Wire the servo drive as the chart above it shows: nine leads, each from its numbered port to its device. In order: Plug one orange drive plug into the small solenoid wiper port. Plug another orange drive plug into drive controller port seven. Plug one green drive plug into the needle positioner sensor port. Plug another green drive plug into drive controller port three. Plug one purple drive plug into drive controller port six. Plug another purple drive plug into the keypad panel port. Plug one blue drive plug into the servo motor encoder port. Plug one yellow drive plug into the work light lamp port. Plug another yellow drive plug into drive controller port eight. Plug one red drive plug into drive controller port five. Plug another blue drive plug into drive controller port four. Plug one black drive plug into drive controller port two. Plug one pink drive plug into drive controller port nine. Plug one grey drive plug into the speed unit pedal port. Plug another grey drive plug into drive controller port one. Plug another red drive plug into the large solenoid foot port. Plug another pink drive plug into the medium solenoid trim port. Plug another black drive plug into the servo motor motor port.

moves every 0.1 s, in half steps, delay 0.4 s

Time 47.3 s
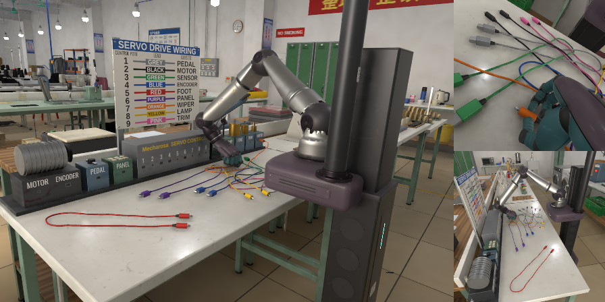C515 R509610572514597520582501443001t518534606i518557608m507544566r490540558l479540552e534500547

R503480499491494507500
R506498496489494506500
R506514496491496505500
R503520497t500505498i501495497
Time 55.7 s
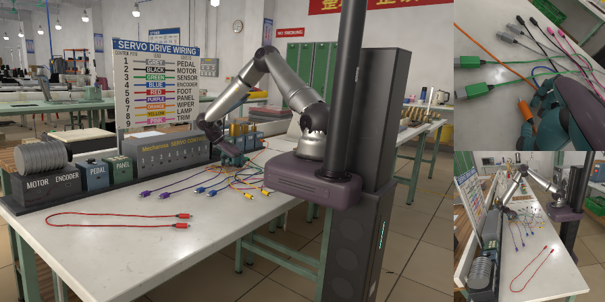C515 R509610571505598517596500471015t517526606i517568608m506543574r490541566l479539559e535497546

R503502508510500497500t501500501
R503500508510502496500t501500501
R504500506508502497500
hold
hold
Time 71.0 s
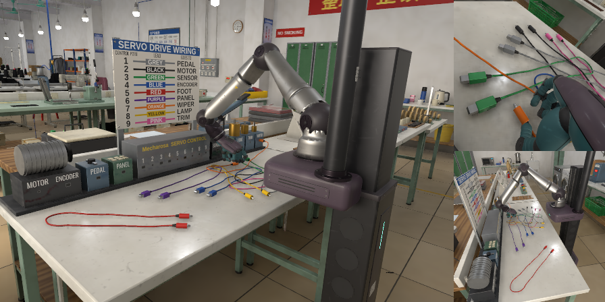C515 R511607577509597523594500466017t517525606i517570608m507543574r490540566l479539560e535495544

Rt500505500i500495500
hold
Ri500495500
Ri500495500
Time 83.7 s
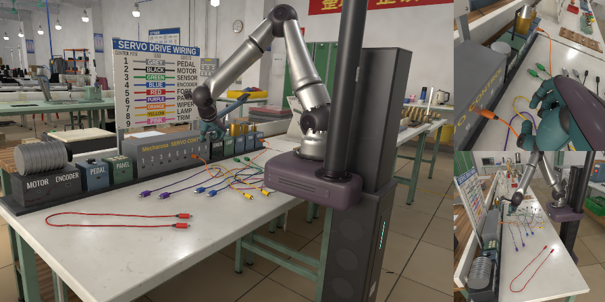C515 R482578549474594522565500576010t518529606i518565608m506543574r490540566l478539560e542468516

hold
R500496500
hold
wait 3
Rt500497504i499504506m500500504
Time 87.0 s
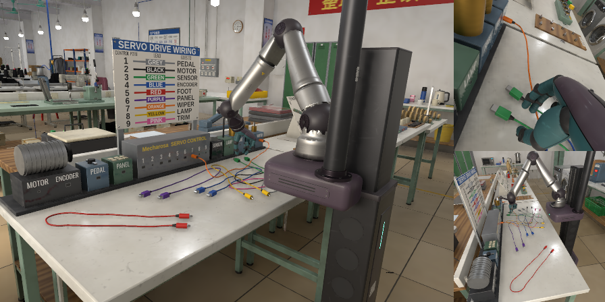C515 R519596586489598516583500556024t515526624i523565625m506566625r490540566l479539559e550477534

Rt499490503i501506501m500506502r500500502
R499500502l500500501
R490510515
R482522529502502501500
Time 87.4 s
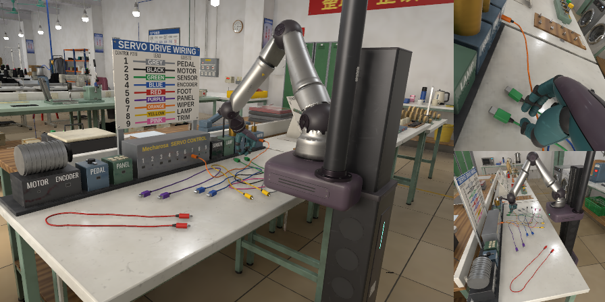C515 R519597586490598516583500556009t516537622i523561624m506561623r490540564l479539558e550477534

R478532534504504501500
R479536530
R487536521
R493530512
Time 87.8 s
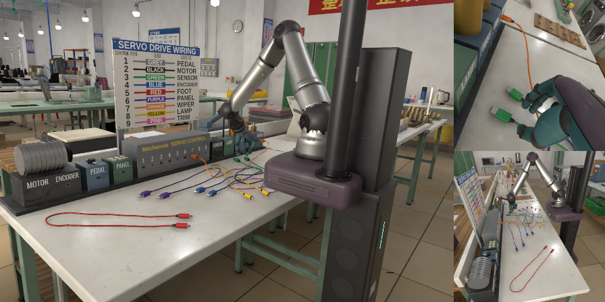C515 R518597587490598516583500556025t515527625i524567625m506567625r490540566l479539560e549479536

R499520504
R500510500
hold
Rt500507500i500495500m500495500
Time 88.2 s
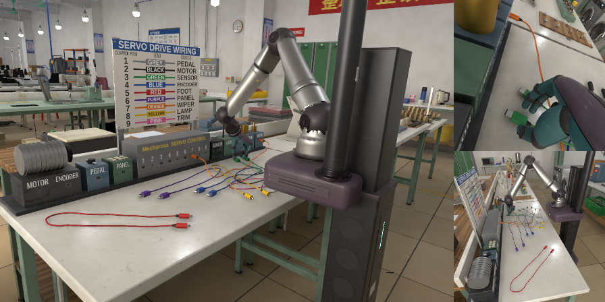C515 R515603592489598517584499554025t515527625i524567625m506567625r490540566l479539560e545484540

Ri500491500
Rt500507500i500495500m500495500
Rt500505500i500495500m500495500
Rt500501499i499500500m500495500
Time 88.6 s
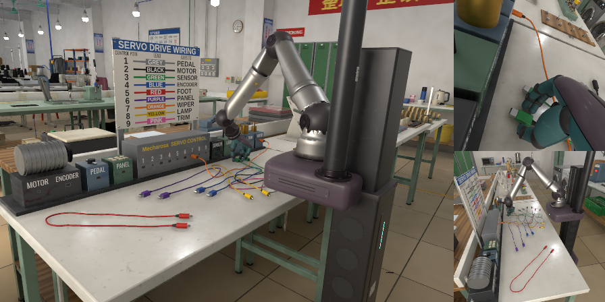C515 R515605592489598518584499554025t515527625i524567625m506567625r490540566l479539560e545485541

Rt501508498i499496499m500498499
Rt502520493i498491497m499493497r500500498l501501498
Rt503530488i498486495m499489495r500500497
Rt503526489i498487495r500500497l501500497
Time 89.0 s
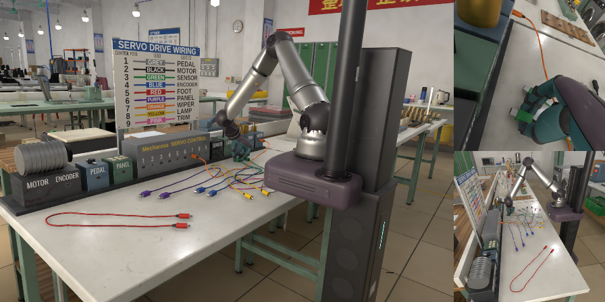C515 R515605592489598518584499554014t515533625i524561626m506562625r490540566l479539560e545485541

Rt503524490r500500497l501500497
Rt503522491m500490495r500500497
Rt503521492i498488496r500500497l500500498
Rm500490496r500500497l500500498
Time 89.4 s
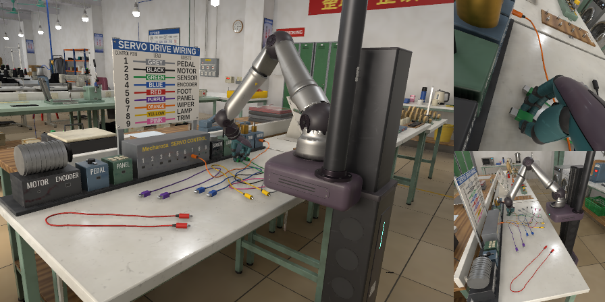C515 R515605592489598518584499554011t515535624i523560626m506561625r490540565l479540558e545485541

Ri498489496m499491496l500500498
Rt502521492r500501497l500501498
Rl500501498
hold
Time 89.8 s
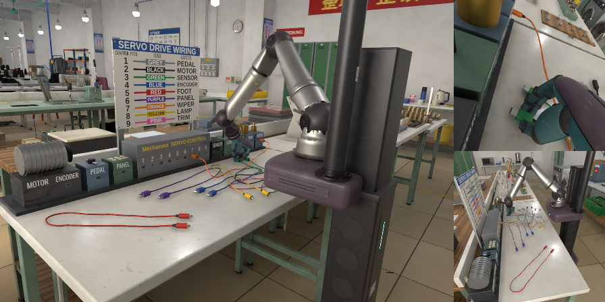C515 R515605592489598518584499554011t515535624i524560625m507561625r490540561l479539555e545485541

R501490498
R501472498r500501499l500501499
R500446494500498500500
R500422485500494500500t502515495i499492497m500494497
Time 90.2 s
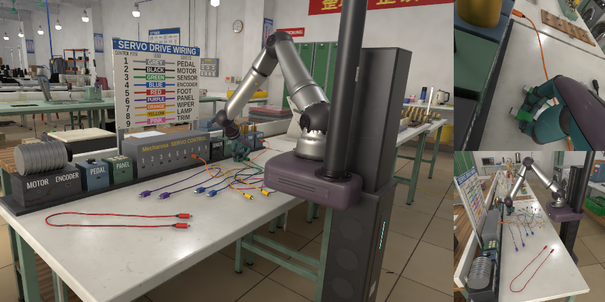C515 R515605592489598518584499554011t515535624i523560626m506561625r490541558l479540552e545485541

R496416462500484500500r499501499
R491430432498470499500
R489458416496462499500i499491497m500493497r499502499
R490488418496462499500t502516495i499490497m499492497
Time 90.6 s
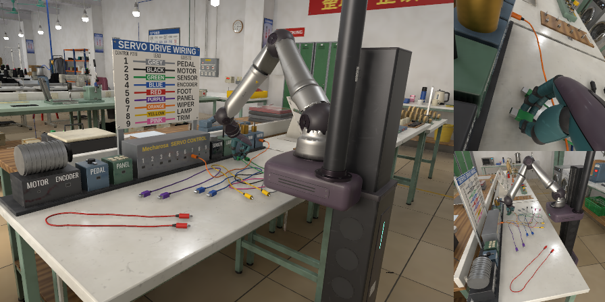C515 R514600592489598518584499555011t515535624i523560626m506561625r490541557l478541551e547481537

R492506439498472499500r500501500
R497510464i498491497
hold
hold
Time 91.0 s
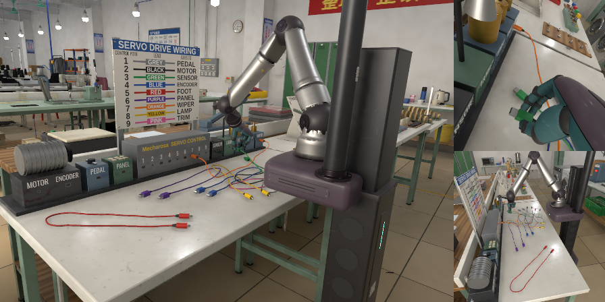C515 R513590581487598515574500567011t515535624i524560625m507562625r490543556l478542551e552472527

R501500496500498500500
Rt502516495m500494498
hold
R497498503t502515495i499492497
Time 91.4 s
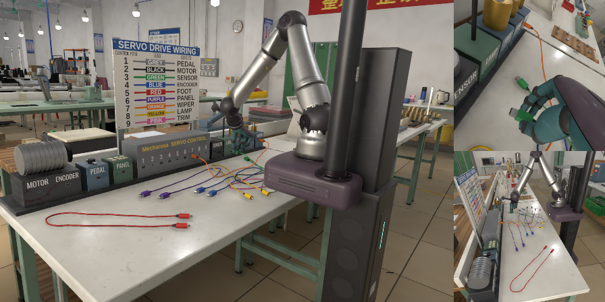C515 R512591575486598513567500574011t514534625i524560625m506561625r490543556l478542551e552471526

R478504522501500503500
R456510540504500506500
R439516555505502509500
R435516560505502509500
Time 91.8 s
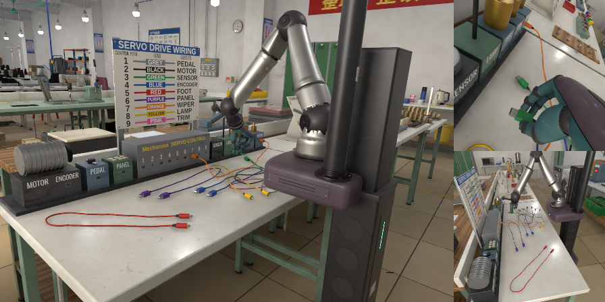C515 R512591575486598513567500574011t514535625i524560625m506561625r490543556l478542551e552471526

R445510551
R459504538
R473500524
R483498515
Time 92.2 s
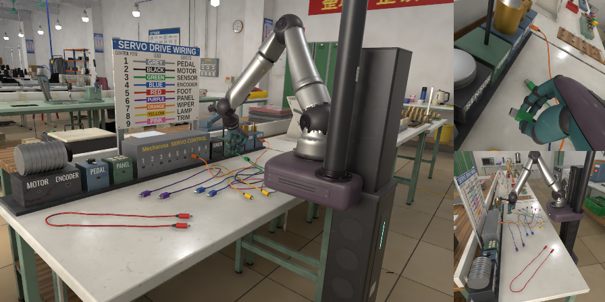C515 R504593582483597515567500574011t514534625i524560625m506561625r490543556l478542551e547476531

R489498511
R491498507
R491498507
R491498505t503516495m500492497
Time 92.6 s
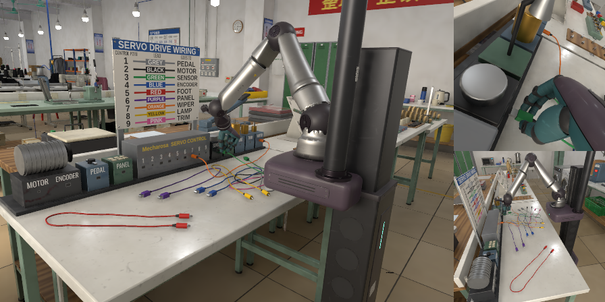C515 R497594588482597516567501574011t514534625i524560625m506561625r490543556l478542551e545479534

R492500503t504518494i498491497m500491496
R495500502t505520493i498490497m500490496
Rt506520493
hold
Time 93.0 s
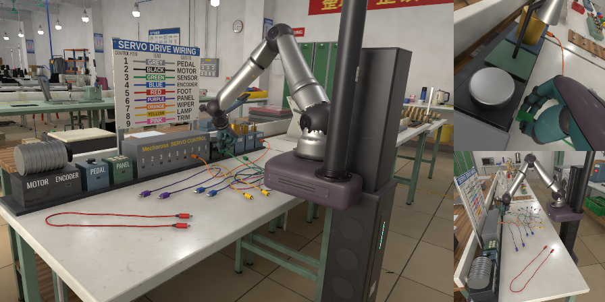C515 R496594589482597516567501574011t513535624i524560625m506562625r490543556l478542551e544480535

hold
hold
R494500500502512501500t506519494m499491496
R489500500502524501500
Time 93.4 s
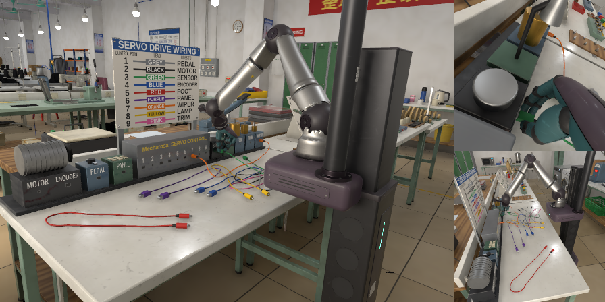C515 R495594590482597516568501574011t513535624i523560625m507561625r490543556l478542551e544481535

R487500501500528500500
R488498504500524500500t507518494i499491497
R487500506499518502500t508517494i499492497m499492496
R486500509501512503500
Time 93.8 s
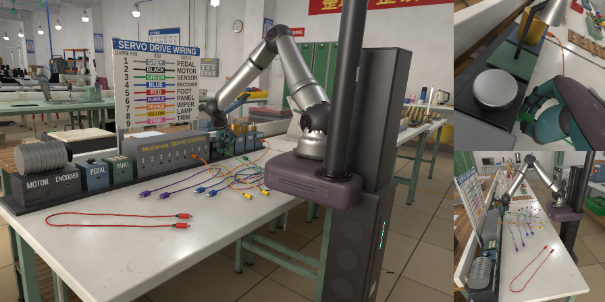C515 R495594590483597517571500570011t513535625i523559625m506561625r490543556l478542551e542481536

R485500511
R487500510t507518494i498491497m500491496
R491498507t506520493i498489497m500490496
Rt507522492i498489496m500489495
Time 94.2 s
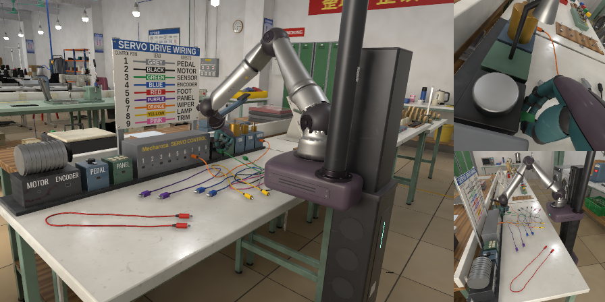C515 R494594590485597519579501561011t513535624i524560625m506562625r490543556l478542551e540484537

hold
Rt508521492i499489496
hold
hold
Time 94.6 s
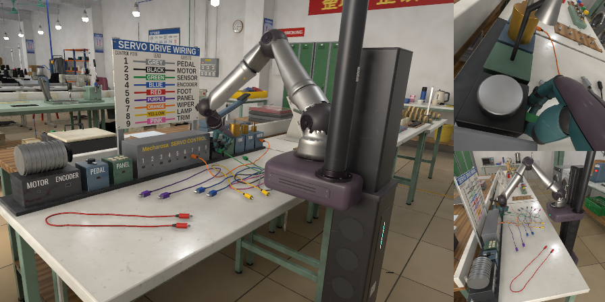C515 R493594591485597519580500560011t513535624i523559625m506562625r490543556l478542551e539485537

R497498503500490500500
R501498503500482500500
R504498500501474503500
R507498499501474503500
R506498500501480503500
R504498500
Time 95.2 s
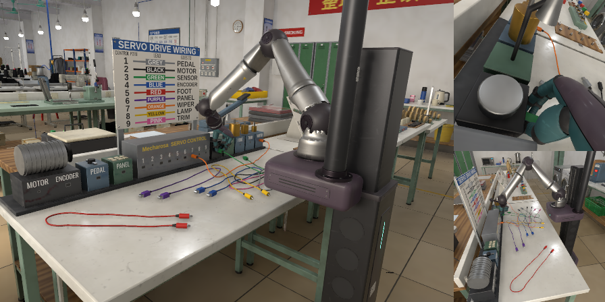C515 R493594591485597518578500563011t514535624i523560625m506561625r490543556l478542551e540484537

hold
R502498501500498500500t503522492m500492497
hold
hold
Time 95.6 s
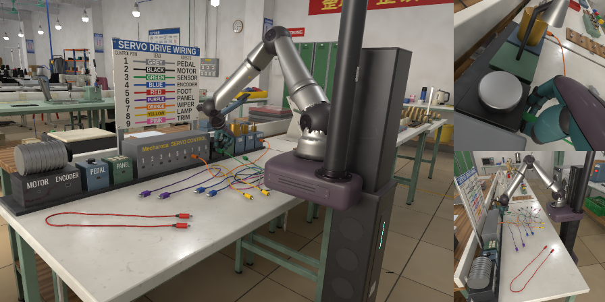C515 R494594591482597517570501571011t516534625i523560625m506560624r490543556l478542551e542482536

Rt503521492
Rt503520493i499490496
Rt502519493
R499498502m499493497
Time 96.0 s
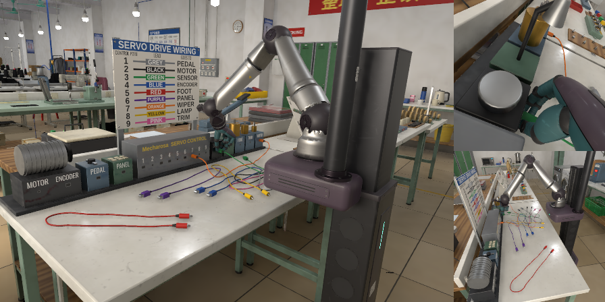C515 R494594591482597517570501572011t516534625i523560625m507560625r490543556l478542551e542482536

Rt501510497i499495498m499496498
Rt501500500i499500500m500499500
R499498502t500498500i500502500m501502500
R499498502t501497500i500505500m501505500
Rt500494499i501507500m500507500r500499502l500499501
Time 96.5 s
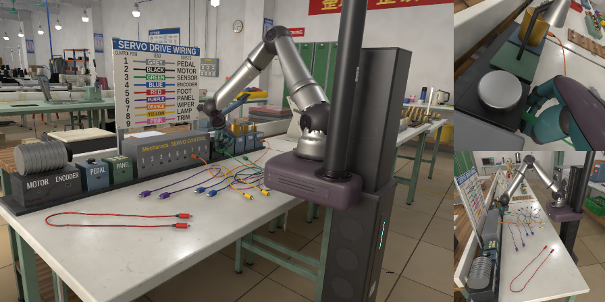C515 R494594591482597517570501572011t516534625i524560625m506560625r490543556l478542551e542482536

Ri501508500m500504500r500500504l500499504
Rt499497499i501508501r500499504l500499503
Rt499500500l501499505
R503490499m499500500r500497504
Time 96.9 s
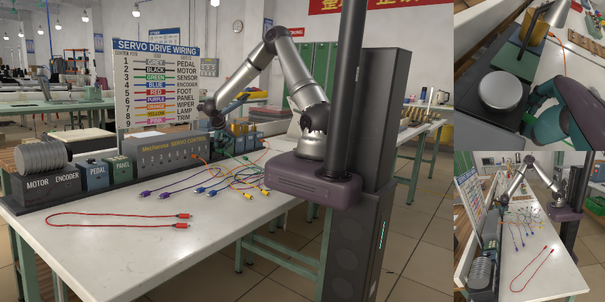C515 R494594591482597517570501572019t516530625i523562624m507565625r490543556l478541551e542482536

R505474498i501504501r500498504l500500503
R515458489503498503500r500499505l500500502
R532450474506496507500i501501501r500500502
R543450463510494508500i501498500r500500502
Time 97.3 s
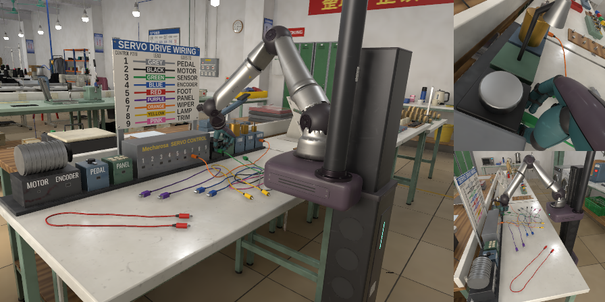C515 R494594591482597517570501572025t515527624i523568625m507566625r490541561l478540557e542482536

R549458457512492509500i500496500l501500501
R540470464510492508500
R526484478
R513492490503498503500l500499500
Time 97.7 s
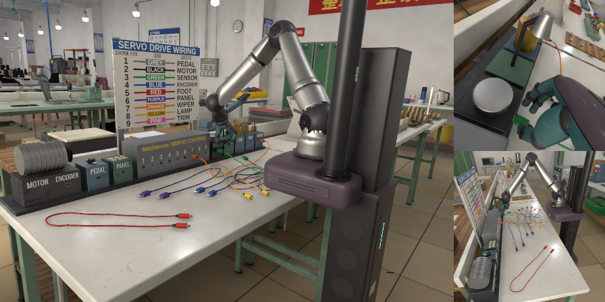C515 R497587588479596519568500573026t515527624i524570626m506566625r490540565l478540559e547475530

hold
hold
hold
R483514515491502490500
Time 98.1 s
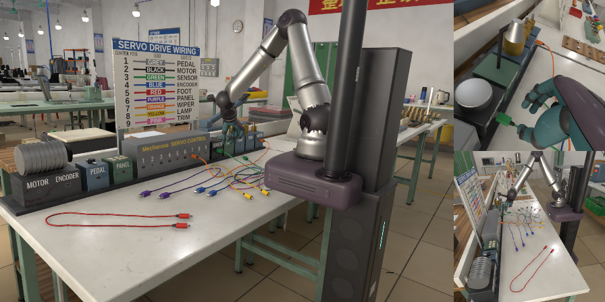C515 R502583584475594522566500575025t515527624i524567626m506566625r490540566l479540559e551470524

R467532530483502483500
R460546536480502479500
R467550528485502483500
R480544518491502490500
